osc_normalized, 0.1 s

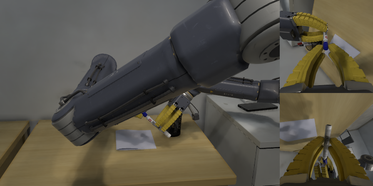R 609 147 842, -10 72 -68, -93 18 32, 13. L 650 204 897, 2 -61 -79, -32 75 -58, 11. Camera -273 536 1275, 90 -32 -29, -34 -94 0

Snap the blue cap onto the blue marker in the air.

[0.000, 0.000, 0.000, 0.000, 0.000, 0.000, 0.96, 0.008, -0.004, -0.008, 0.000, 0.000, 0.000, 0.99]
